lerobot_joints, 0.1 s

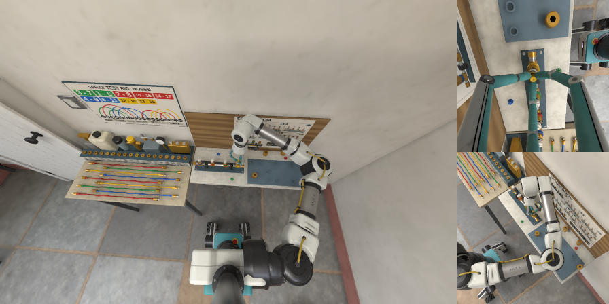R joints 91 32 -77 94 -93 101 99, 533 -59 114, 0 0 -100, -79 62 0, 9, tips 0 -11 200, 9 5 200, -9 5 200. Torso joints 281. Base. Camera 126 -5 979, 47 1 -88, 1 -100 0
{"j1.pos": 91.3, "j2.pos": 32.0, "j3.pos": -77.3, "j4.pos": 94.0, "j5.pos": -93.2, "j6.pos": 100.8, "j7.pos": 99.3, "grip.pos": 5, "thumb_x.pos": 0.0, "thumb_y.pos": -10.6, "thumb_z.pos": 199.6, "index_x.pos": 9.2, "index_y.pos": 5.4, "index_z.pos": 199.7, "middle_x.pos": -9.4, "middle_y.pos": 5.5, "middle_z.pos": 199.6, "t1.pos": 280.9, "forward.pos": 0.0, "left.pos": 0.0, "turn_left.pos": 0.0}

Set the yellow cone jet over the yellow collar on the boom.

{"j1.pos": 91.2, "j2.pos": 32.2, "j3.pos": -77.2, "j4.pos": 94.2, "j5.pos": -93.3, "j6.pos": 100.7, "j7.pos": 99.2, "grip.pos": 0, "thumb_x.pos": 0.0, "thumb_y.pos": -7.1, "thumb_z.pos": 198.2, "index_x.pos": 4.3, "index_y.pos": 2.5, "index_z.pos": 197.8, "middle_x.pos": -4.4, "middle_y.pos": 2.7, "middle_z.pos": 197.7, "t1.pos": 280.9, "forward.pos": 0.0, "left.pos": 0.0, "turn_left.pos": 0.0}
